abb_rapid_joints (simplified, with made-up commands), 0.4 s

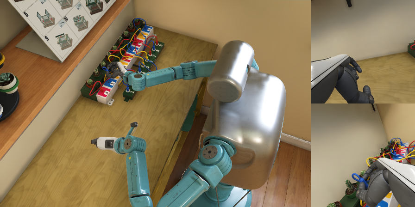R joints 65 12 -58 73 -22 -71 150, 756 -128 919, 88 29 -37, 33 -94 5, 1, tips 17 35 106, 18 57 108, 7 45 62. L joints 70 67 -61 130 35 -72 97, 542 254 938, 31 -31 -90, -89 -43 -16, 27, tips 16 -18 106, 16 -76 107, 6 -44 74. Torso joints 225. Base. Camera 125 701 2035, 22 -54 -81, -92 -39 0
T_ROB_R: MoveAbsJ [64.6,11.9,-57.7,73.0,-22.3,-71.3,149.9], v10, fine, tool0;
T_ROB_R: g_MoveTo 1.0;
T_ROB_R: Set_thumb [17.3,35.3,106.0];
T_ROB_R: Set_index [18.3,57.5,108.2];
T_ROB_R: Set_middle [6.7,45.2,62.5];
T_ROB_L: MoveAbsJ [70.0,66.9,-61.2,130.4,35.0,-72.0,96.5], v10, fine, tool0;
T_ROB_L: g_MoveTo 27.4;
T_ROB_L: Set_thumb [15.9,-17.6,106.3];
T_ROB_L: Set_index [16.2,-76.2,107.3];
T_ROB_L: Set_middle [6.3,-43.8,74.1];
Set_torso [224.7];
Set_base [0.0,0.0,0.0];

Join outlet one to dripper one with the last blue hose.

T_ROB_R: MoveAbsJ [64.0,10.7,-57.7,72.1,-23.8,-71.8,151.6], v20, fine, tool0;
T_ROB_R: g_MoveTo 0.0;
T_ROB_R: Set_thumb [18.4,44.8,101.5];
T_ROB_R: Set_index [20.1,47.3,102.9];
T_ROB_R: Set_middle [6.7,45.1,62.6];
T_ROB_L: MoveAbsJ [70.0,67.0,-61.2,130.3,35.0,-71.9,96.5], v10, fine, tool0;
T_ROB_L: Set_thumb [16.5,-17.9,106.6];
T_ROB_L: Set_index [16.8,-75.8,107.7];
T_ROB_L: Set_middle [6.3,-43.8,74.3];
Set_base [-0.1,0.0,0.0];
